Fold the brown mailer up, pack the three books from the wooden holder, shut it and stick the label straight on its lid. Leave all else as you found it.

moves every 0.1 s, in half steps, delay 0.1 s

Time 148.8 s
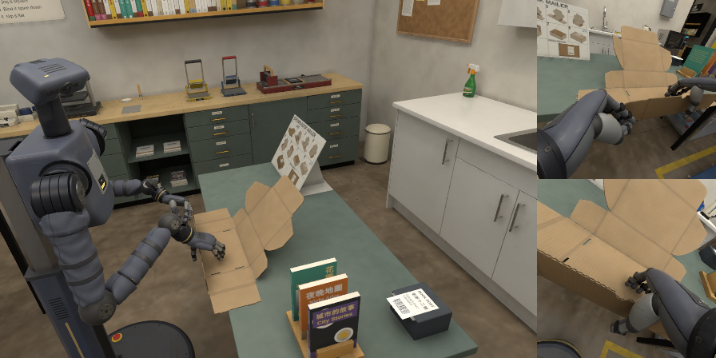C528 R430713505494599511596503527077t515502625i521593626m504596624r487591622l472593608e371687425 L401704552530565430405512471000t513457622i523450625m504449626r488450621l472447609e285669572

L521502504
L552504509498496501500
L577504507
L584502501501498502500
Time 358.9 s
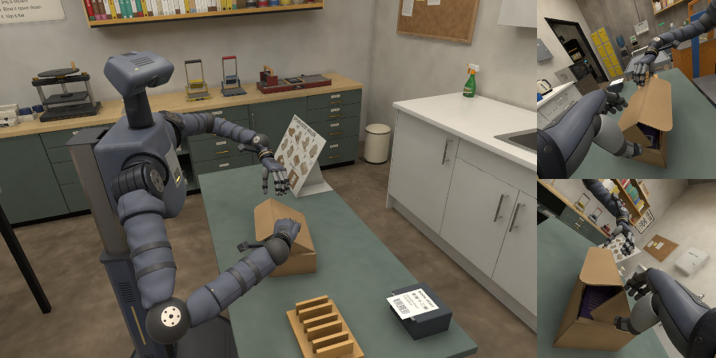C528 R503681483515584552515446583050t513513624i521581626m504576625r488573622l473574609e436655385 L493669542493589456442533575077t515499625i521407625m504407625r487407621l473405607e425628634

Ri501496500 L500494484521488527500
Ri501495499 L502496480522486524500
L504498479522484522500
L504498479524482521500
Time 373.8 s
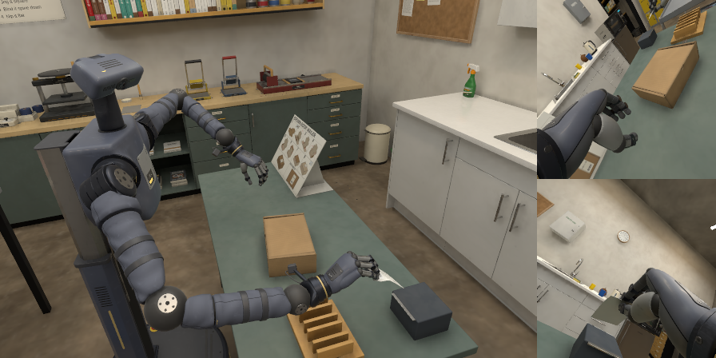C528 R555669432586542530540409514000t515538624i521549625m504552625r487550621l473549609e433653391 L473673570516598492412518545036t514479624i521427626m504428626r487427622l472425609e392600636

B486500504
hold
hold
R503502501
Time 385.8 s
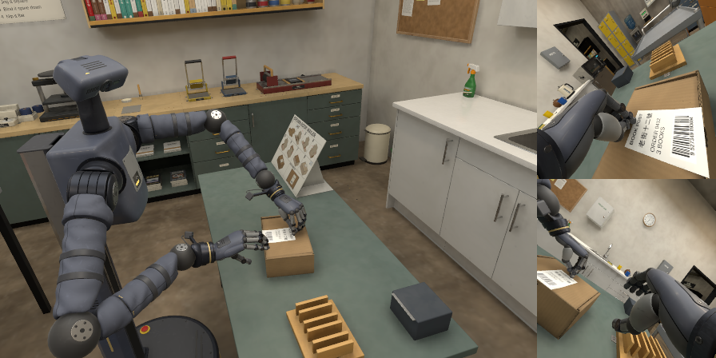C528 R480674461567571524567429524062t515508625i521585626m504585625r487585622l472588609e393649374 L513694513524593473439536571000t515447617i525451625m504454622r487450622l472447609e441610587

L427530514t495511503e428612590
L417532506t498505502i500499501m501505499e426612568
L416534497t502494499i498504499m503513495r500500499e432592546
L417536494t503493499i497506498r500501499
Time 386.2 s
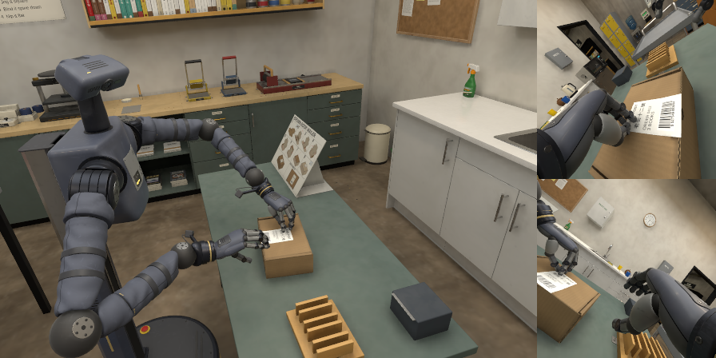C528 R480674462567571523566429524062t515508625i521585626m504585625r487585622l472588609e393649374 L502694517525593473438537570000t510456620i526448626m500437630r487450622l472447609e428628603

L431510502t503493499i497505498m504518493
L455472515503500510500t503494499i498504499m504517494
L483444538502494508500t503498500i498501500m504514495r500499500l500499500
L500432563503488505500t502504502i499497500m501501498r500496501l500497500
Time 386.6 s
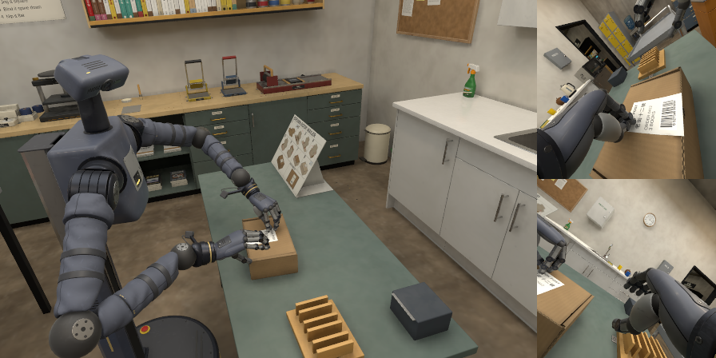C528 R480674461567571524567429524062t515508625i521585626m504585625r487585622l472588609e393649374 L489693518524594475437535570000t512451620i524452625m502447627r487451621l472447609e418636610

L500448582503484505500t502514504i499490501m500494499r500489501l500493500
R500500500 L501462591503480505500t502522504i500483501m500488500r500483501l500489500
L503470594503480505500t502515503i500489501m501493500r500492500l500494500
L505470593503480505500t501511501i499490500m501492500r500495500l500494500
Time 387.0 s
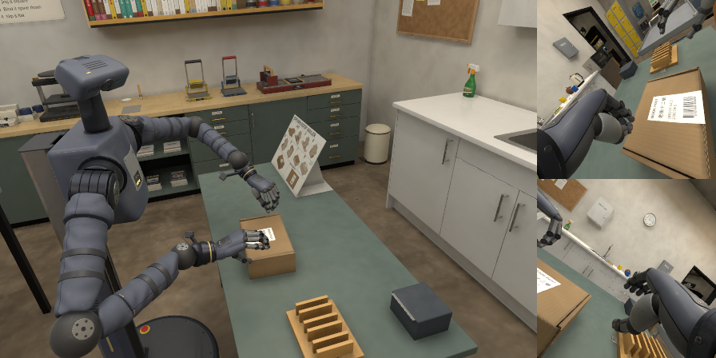C528 R480674461567571524567429524062t515508625i521585626m504585625r487585622l472588609e393649374 L489681534523595479429531563006t514463623i523443626m502441626r487440622l473440609e411627620

L505470593506478506500t501504500i498496499m501496499r500497500l500494500e460462534
L505470590506478506500t501512500i498488499m501488499r500490500l500487500
L503478568502484503500t500518500i499482500m501487500r500484500l499482500
L501492532501494502500t500518500i500482500m500483500r500486500l500484500
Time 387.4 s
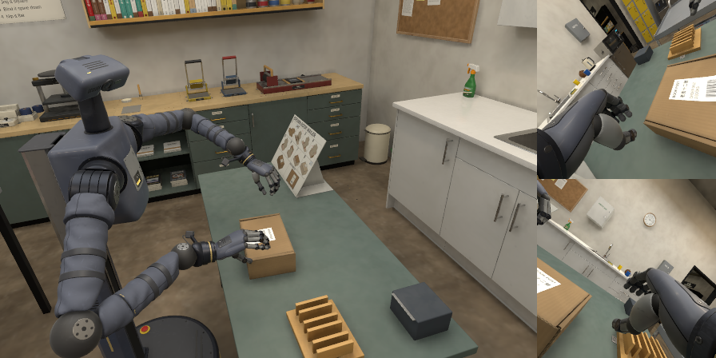C528 R481674462567571523567429524062t515508625i521585626m504585625r487585622l472588609e393649374 L490675554523596486418527551027t515474624i521432625m504432625r487432622l473430610e402619627

Lm500488500r500488500
Li500496500r500493500
Ll500497500
hold
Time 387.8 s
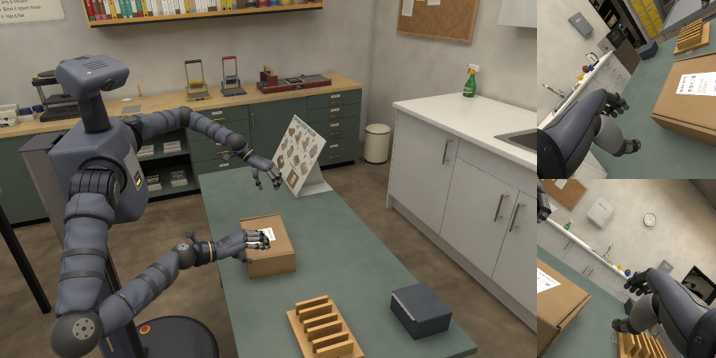C528 R481674462567571523567429524062t515508625i521585626m504585625r487585622l472588609e393649374 L490673558522597487417526549062t515491624i521415625m504415626r487416622l472414610e400618629

R498500501 Lr500499500
R496498500 L500500500l500499500
R493498500 Ll500500499
hold
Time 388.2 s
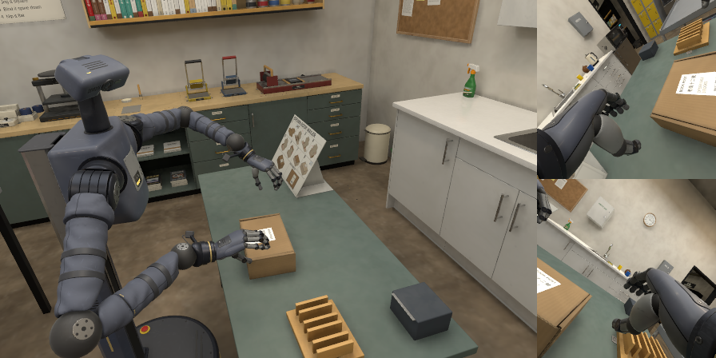C528 R480674462567571523567429524062t515508625i521585626m504585625r487585622l472588609e393649374 L490673558522597487417526549063t515492624i521415626m504415625r487414622l472412609e400618629

hold
Ll500500499
Ll500500499
R496500509t500501500r500499500l500498500 L498502497t500498500r500502500l499499499
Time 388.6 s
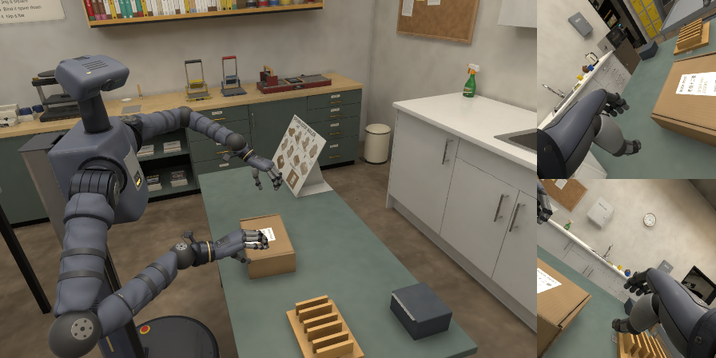C528 R480674461567571523567429524062t515508625i521585626m504585625r487585622l472588609e393649374 L490673558522597487417526549063t515492624i521415626m504415625r487414622l474416611e400618629

R486506532502502499500t501505500i500497500m500498500 L494506490499504498500t500493500i500503500m500502500l499497498
R476510554501506497500t500504500i500496500m500496500r500497500 L489512481499510498500t500495500i500505500m500505500r500505500l499496498
R471512564501506497500i500498500m500499500l500498500 L488514479499512498500l499496498
R471512564501506497500t500499500m500499500r500499500 L489514478499512498500t500493500i500503500r500505500l499502498
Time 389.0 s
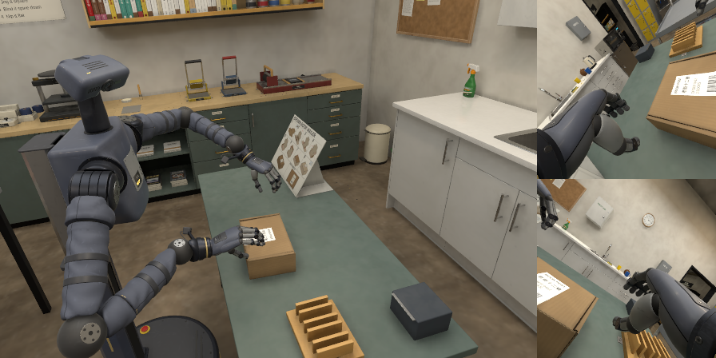C528 R476675469568570522566428522056t515512625i521582626m504583625r487583622l473586610e391657379 L488675555522596485420527553054t515487624i521418626m504418626r487418622l474418611e400619628

R473514563501506497500t500501500i500499500m500499500r500497500l500496500e487562564 L488514477497510499500t499500500i500501500r500501500l499501499
R473514563501506497500t500505500i500497500m500498500r500495500l500495500e488556566 L488512477497510499500t500496500i500505500m500505500r500505500l499501498
R473512563501504497500t500504500i500495500m500495500l500498499e482554567 L488512477499512498500t500501500i500502500m500502500l499501499
R473512563502504496500t500504500i500495500m500495500r500495500l500497500e478550569 L488514477499512498500t501492499i500504499m500502499r500505500l500505499
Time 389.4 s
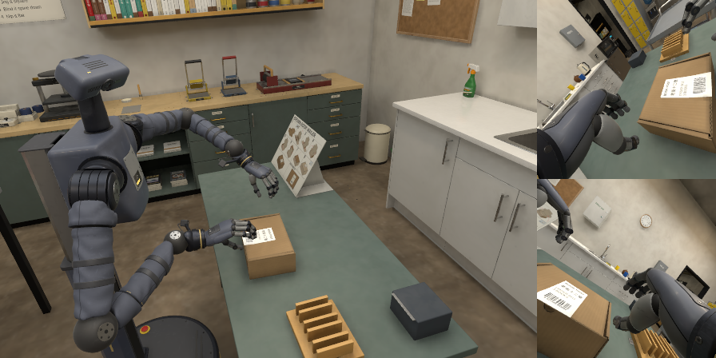C528 R470678483571568519566427518052t515514625i521581626m504582625r487579622l473581610e388671393 L486678550522596482424528559047t515484624i521422626m504422626r487422622l473419609e402620628

R473514563502506496500t500503500i500495500m500495500l500497500e478544569 L488514477497512499500t500496500i500505500m500505500r500504500l500503500
R474520562501506497500t500503500i500498500m500499500r500496500l500495500 L488514477497512499500t500496500r500505500l500505500
R480532556501506497500t500500499i500499500m500499500r500499500l500501500 L488514479499510498500t500498500i500504500m500505500l500505500
R487540552501504497500t500505500i500495500m500495500r500496500l500496500 L487512478499510498500t500497500i500505500m500505500r500505500l500505500
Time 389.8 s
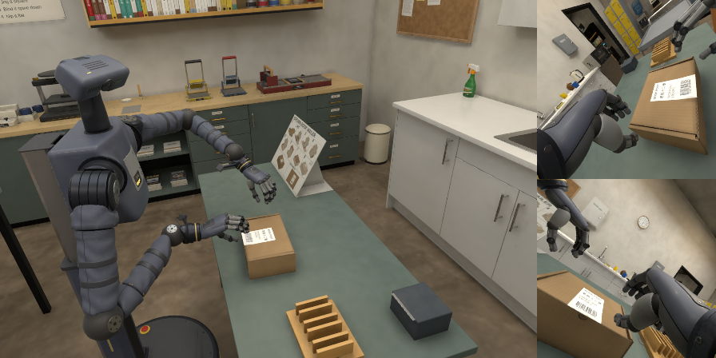C528 R465682496573566517565425515043t515518625i521576626m504577625r487575622l473577609e383681408 L484681545521596479430530565037t515479624i521427625m504427625r487428622l473425609e403620627

R489546548501504497500 L488512477499512498500t500497500i500505500m500505500l500504500
R495544543501504497500i500495500m500495500r500496500l500496500 L490512476499512498500t500497500i500505500m500505500r500505500l500505500
R505536527t500502500m500499500l500498500 L488514477497510499500t500497500i500505500m500505500
R512526516502502499500m500499500l499500500 L488514477497510499500t500496500i500505500m500505500r500505500l500505500
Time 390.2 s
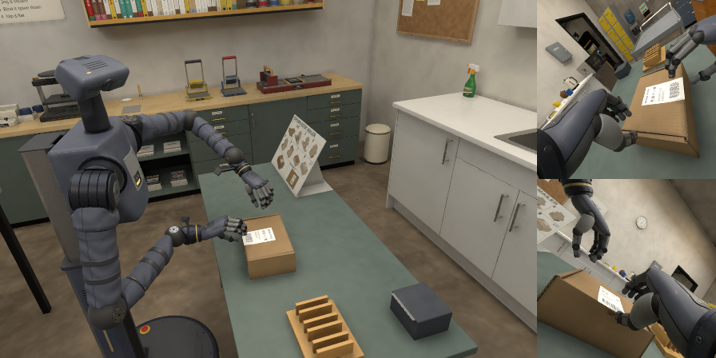C528 R463691506575565515563424513034t515522625i521570626m504571625r487571622l473574609e380685420 L481684540521595477436531570028t515476624i521433625m504433625r487433622l473431609e405621625

R509514507t500501500m500499500l500499500 L488514477499512498500i500504500m500504500l500504500
Rt500501500 L488512477499512498500t500495500i500505500m500505500r500505500l500505500
L487512478500512500500i500504500m500504500l500504500
L488512477499512498500t499494500i500505500m500505500r500505500l500505500e519494489
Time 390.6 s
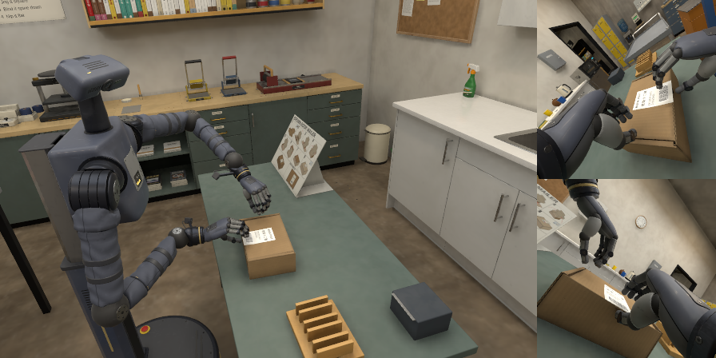C528 R465693507575564514563423512032t515523625i521570626m504570625r487570622l473573609e381686422 L479687535519595474442532575017t516471624i521439625m504439625r487439622l473436609e408621624

L488514477499510498500i500504500m500504500e517494490
L489516478497510499500t500496500i500505500m500505500r500506500l500505500e514504489
L489522478497510499500t500496500i500506500m500505500r500506500l500505500e515512486
L490530480499510498500t500496500i500506500m500505500r500506500l500505500
